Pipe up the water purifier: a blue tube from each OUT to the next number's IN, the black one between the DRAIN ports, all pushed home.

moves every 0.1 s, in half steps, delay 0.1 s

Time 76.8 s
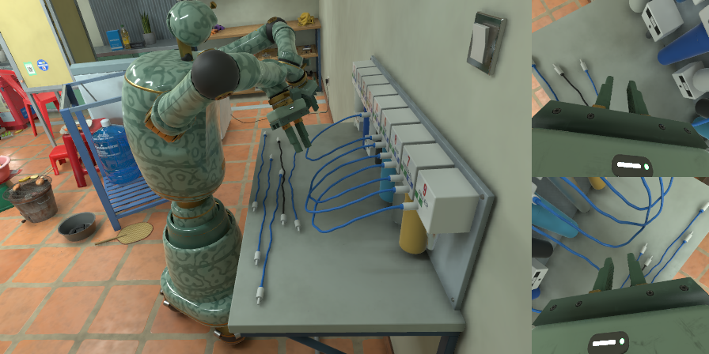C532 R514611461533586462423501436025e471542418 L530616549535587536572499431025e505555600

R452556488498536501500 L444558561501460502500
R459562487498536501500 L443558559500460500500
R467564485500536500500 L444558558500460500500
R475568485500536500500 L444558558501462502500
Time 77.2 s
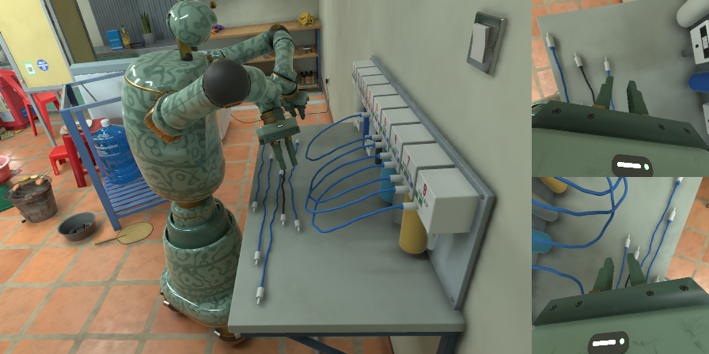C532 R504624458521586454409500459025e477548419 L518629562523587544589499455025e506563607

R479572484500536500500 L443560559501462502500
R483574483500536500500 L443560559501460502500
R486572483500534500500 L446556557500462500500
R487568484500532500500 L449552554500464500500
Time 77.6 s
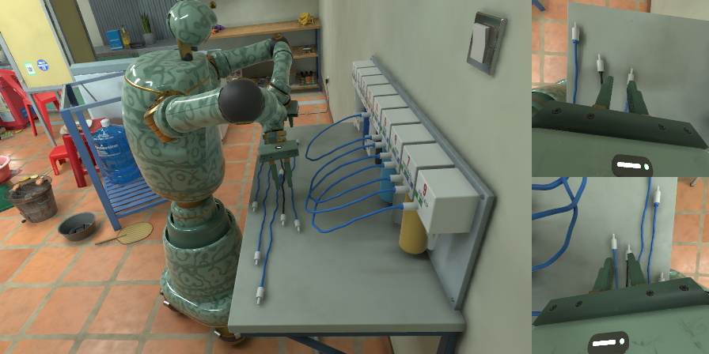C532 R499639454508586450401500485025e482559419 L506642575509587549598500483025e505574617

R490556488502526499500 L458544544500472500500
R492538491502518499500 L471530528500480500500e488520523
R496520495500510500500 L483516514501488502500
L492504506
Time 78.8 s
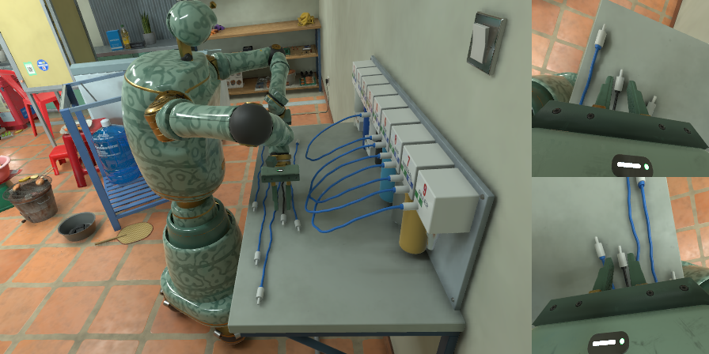C532 R497655452497586450400500506025e485571418 L497655585497587550600500506025e501584625

R496528501 L500528497
R497524500 L500524500
R500520500 L498520501
R500514500 L498514501
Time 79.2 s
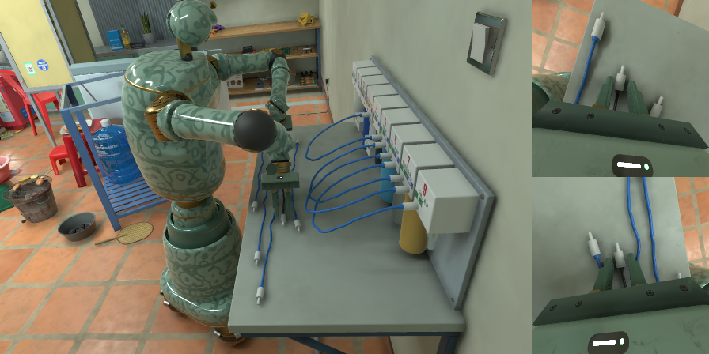C532 R496660452497586450400500505025e486575419 L498661584497587550600500506025e501588624

hold
hold
R498500501502500499475 L500502500500502500475
hold
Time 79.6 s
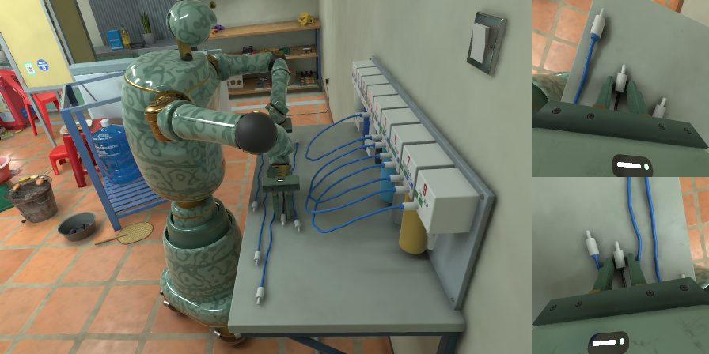C532 R497663452497586450400500505025e487576420 L497663584497587550600500506025e501589624

R500500500500500500500
hold
hold
hold
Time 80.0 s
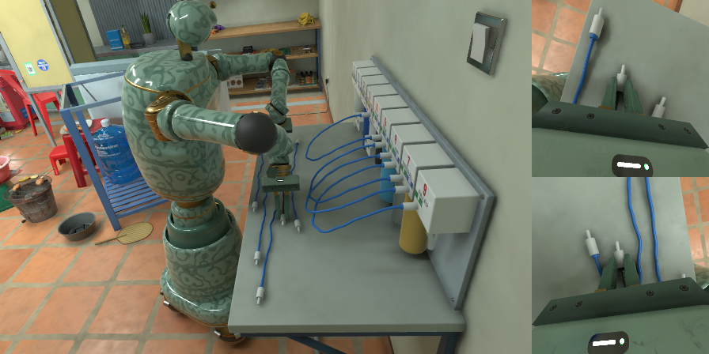C532 R497663452497586450400500505014e487576420 L498663584498587550600500505014e502589623

R498486501 L499488498
R500470503 L499474498
R499448511500496503500 L505454503499504498500
R499428524500488503500 L516440510499512498500
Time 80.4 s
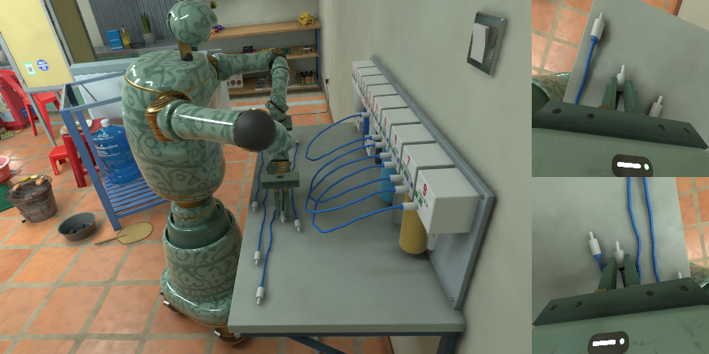C532 R497659452497587450400500505014e486574419 L498659584498587550600500505014e502587624

R497420541499480506500 L533444525500522497500
R496424552499472506500 L547456539502532496500
R497434557498468507500 L552470542500536497500
R501438561499466508500 L556476540499536496500
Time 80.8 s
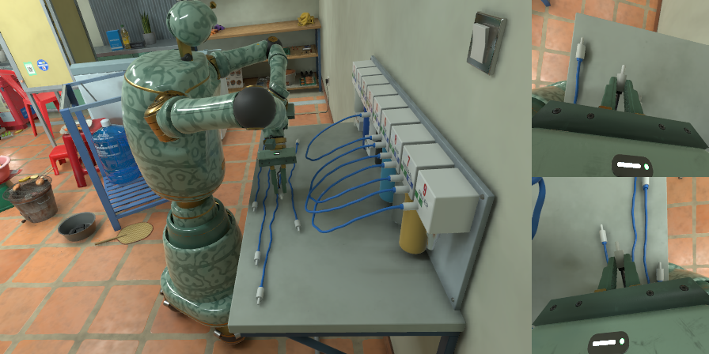C532 R496643461503587450401497488014e487563424 L506649590509587549599498486014e499576629

R507446566499466508500 L551480531498536494500e469480538
R514452571498466507500 L549482522498536494500
R519456577496468508500 L546486512499536496500
R524458584496468508500 L548488505499536496500
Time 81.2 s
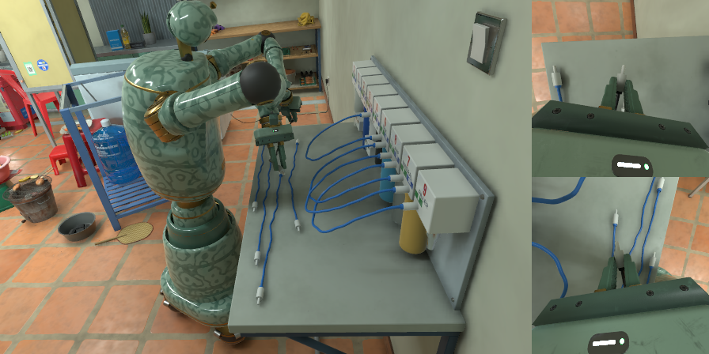C532 R498631476511586450407491463014e491554436 L517645596524587544592494461014e492570637

R529460587498466507500 L544490498498536494500
R533464589498466507500 L542490492496536495500
R537468591497466505500 L540492486496536495500
R542470592497466505500 L543492483496536495500
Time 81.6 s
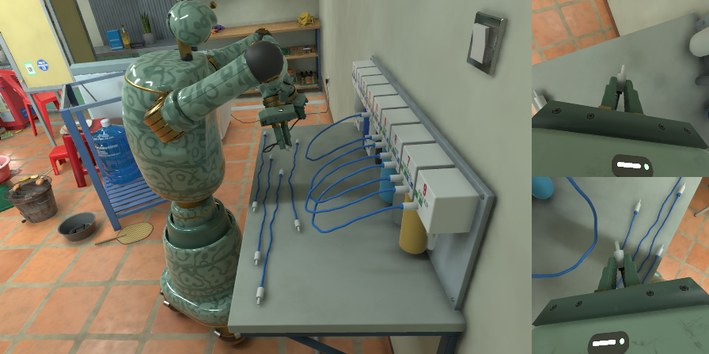C532 R504623495518585451420484442014e494547453 L526643595537586534578491438014e489569641

R545476587497468505500 L542492482496536495500
R551482582495466504500 L542492482495536497500
R556492573495466504500 L542494482496536498500
R562498563495466504500 L543494480496536498500
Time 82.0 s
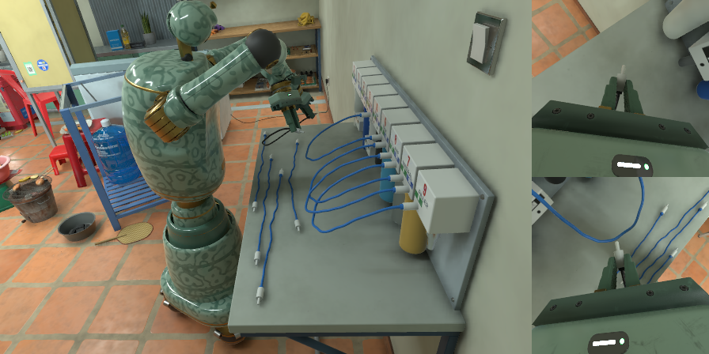C532 R513619511525585453435479427014e494544471 L534641592546586522561488422014e486569643

R567506554494466502500e505522545 L545494479495536497500
R572514547494466502500e507528538 L545494482495538497500
R578524539494466502500 L545494482496538498500
R584532530494464502500 L547492482494536499500
